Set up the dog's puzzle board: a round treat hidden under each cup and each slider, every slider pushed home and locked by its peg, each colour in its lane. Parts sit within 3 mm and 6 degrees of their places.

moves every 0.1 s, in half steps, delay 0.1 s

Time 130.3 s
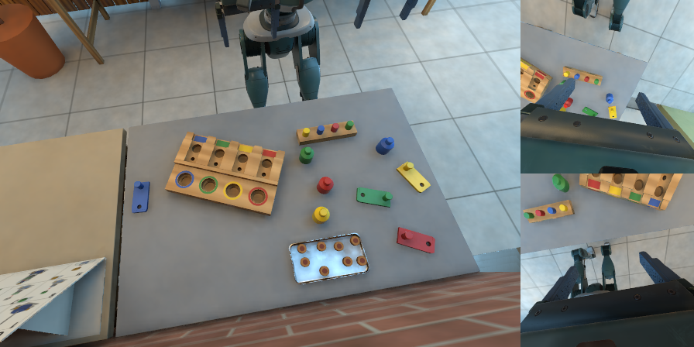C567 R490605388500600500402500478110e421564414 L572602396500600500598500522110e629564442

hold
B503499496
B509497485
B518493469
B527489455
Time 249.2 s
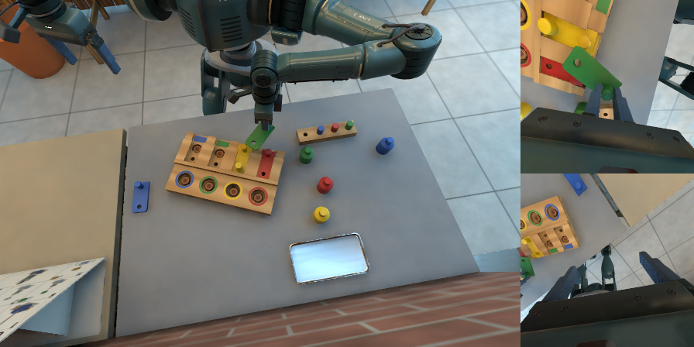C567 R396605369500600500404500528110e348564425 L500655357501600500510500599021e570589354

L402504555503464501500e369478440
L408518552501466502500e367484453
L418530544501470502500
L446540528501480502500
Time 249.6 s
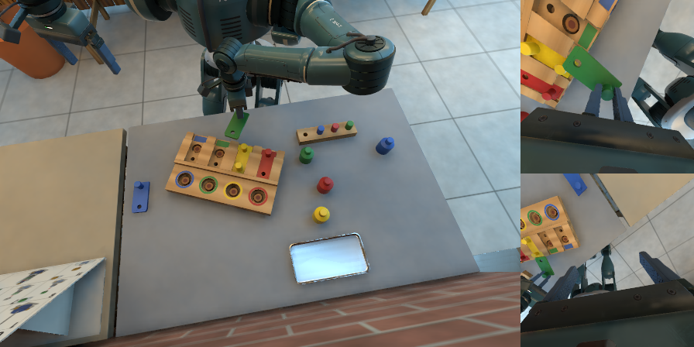C567 R396605369500600500404500528110e348564425 L477657370501600500482500598021e543584341

L473540515
L491528505
L498514501500498500500
hold
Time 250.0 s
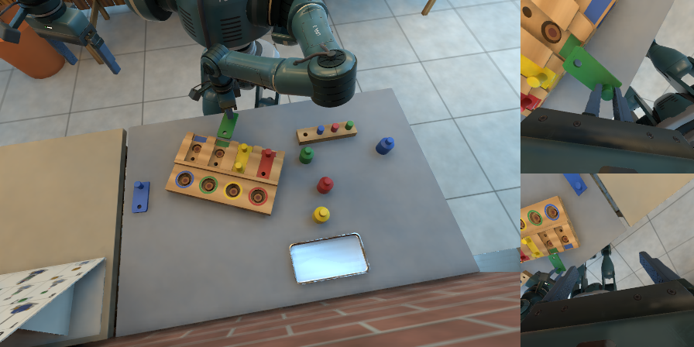C567 R396605369500600500404500528110e348564425 L469664374500600500474500597021e531588337

L500502500
hold
hold
hold
L497512499500502500500
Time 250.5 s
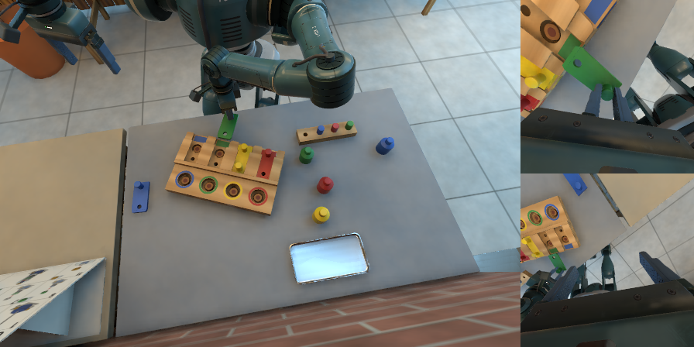C567 R396605369500600500404500528110e348564425 L469665374500600500473500596021e531588337

L495522497
L493520492
L493510485
L494506481502500499500
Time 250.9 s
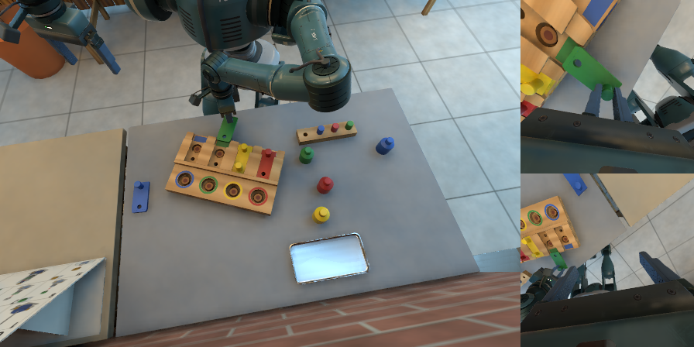C567 R396605369500600500404500528110e348564425 L468668373500600500474500597021e530590337

L495504478
L494502477500500500500
L494502475
L492502471
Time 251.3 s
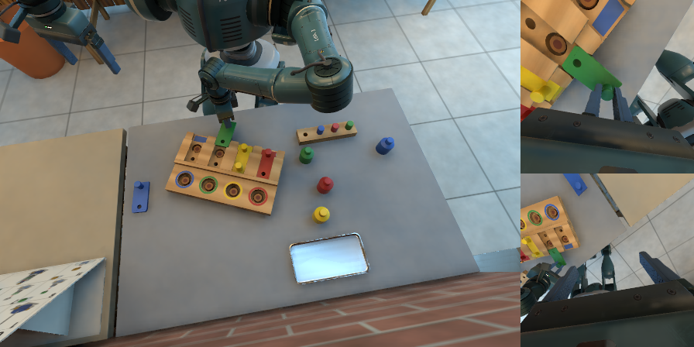C567 R396605369500600500404500528110e348564425 L467669368501600500474500597021e531591337

L489502468
L488502464500500500500
L488500458e503498501
L487500454499500503500e507496502
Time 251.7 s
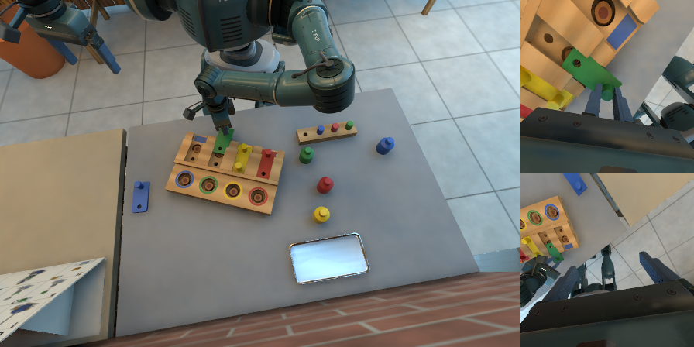C567 R396605369500600500404500528110e348564425 L465669361501600500474500596021e532592337

L486500456e503498501
L487500462
L489500466
L489500474
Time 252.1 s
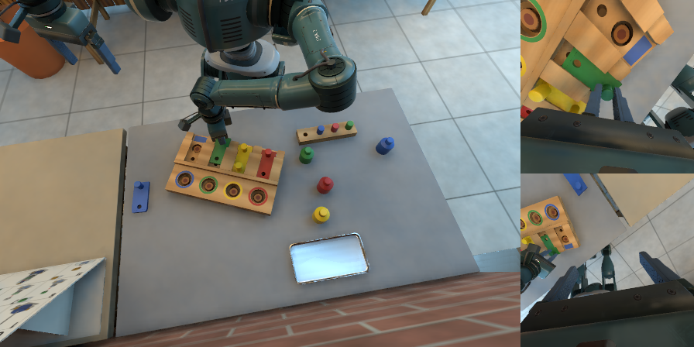C567 R396605369500600500404500528110e348564425 L463669352501600500474501596021e532591337

L492500482
hold
hold
L496500499
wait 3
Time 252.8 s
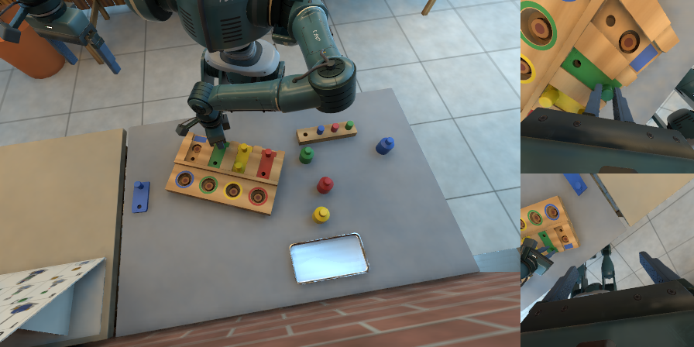C567 R396605369500600500404500528110e348564425 L462669349501600499474501597021e532592337

L496500499499500503500
hold
hold
L500500500500500500500
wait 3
L500500500500500500512
L498500501
L497500499
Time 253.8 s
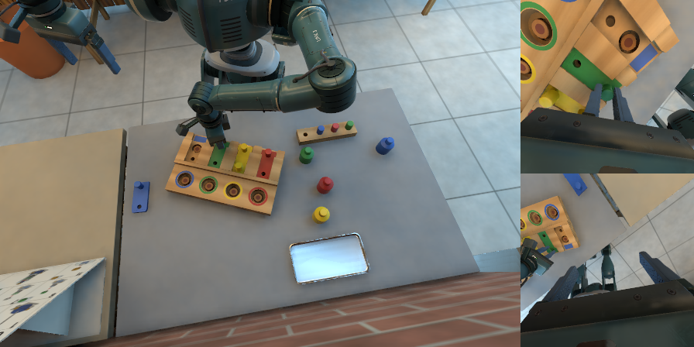C567 R396605369500600500404500528110e348564425 L462669349501600499474501597025e532592337

hold
hold
hold
R501520479500514500460 L501478502
R503544457500528500460 L503454501500498500500
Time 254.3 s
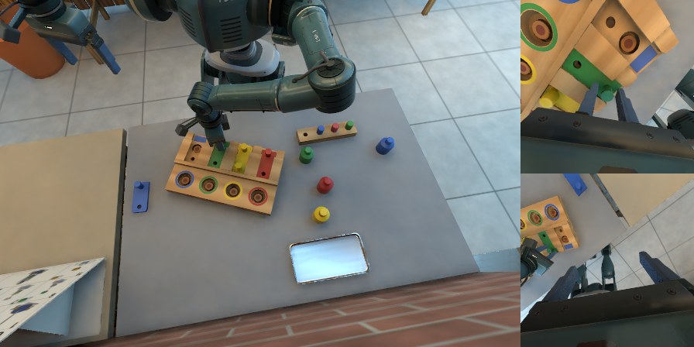C567 R396605369500600500404500528110e348564425 L462669349501600499474501597033e532592337

R503564438500540500460 L511444496500484500500
R503574425500548500460 L525448492500468500500
R503578421500552500460e525506441 L537456490500452500500
R503580419498554501460 L544464487500442500500
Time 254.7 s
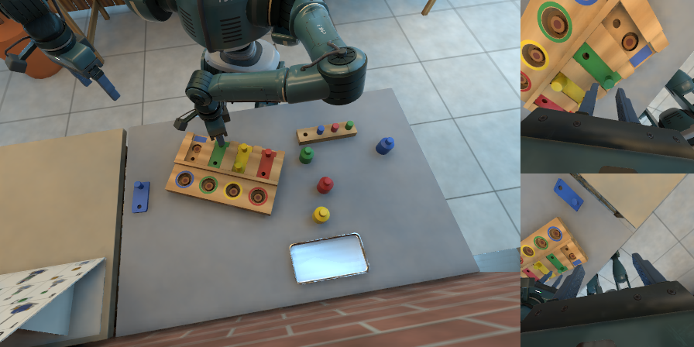C567 R397616357500600500415500553082e351566416 L465659348500600499463501593033e536587339

R503578421498554501465 L548468486500438500500
R503580421498552501500 L550470486502436499500
R503580421498552501500 L548472486502436499500e554484524
R503582421498552501500 L549472488500436500500e551482527
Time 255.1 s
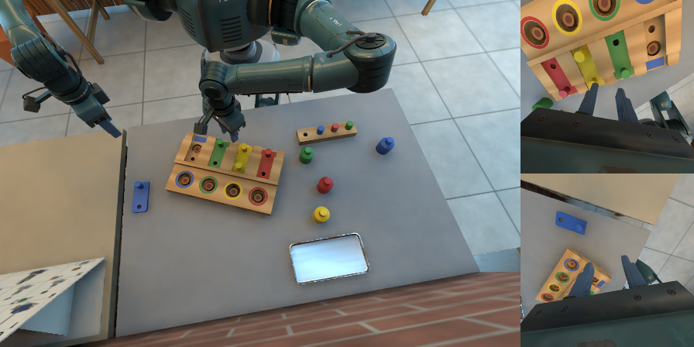C567 R398633341500600501441499581046e357570402 L474652346500600499427500568033e548583343

R503584425498548501500 L549474488499438498500
R505588431498544501500 L548474486502438499500
R503592440498538501500e538546450 L546474487502440499500
R503590451498532501500e536546456 L544476487500442500500
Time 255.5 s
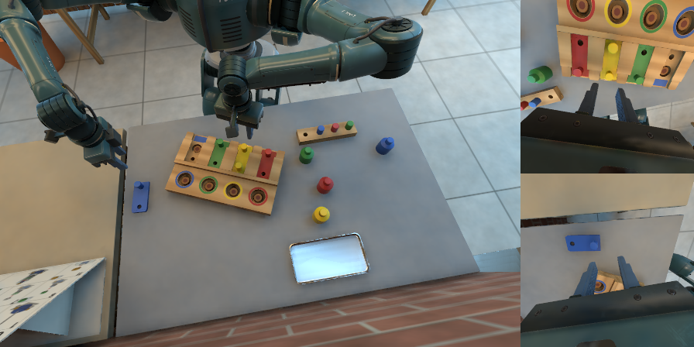C567 R398648327500600501470499595038e365578389 L483647343500600500406500534033e559581348

R501574470497520499500 L535482491499452498500
R499554485497510499500 L525486494499466498500
R498530494 L514492498500482500500
R501514497
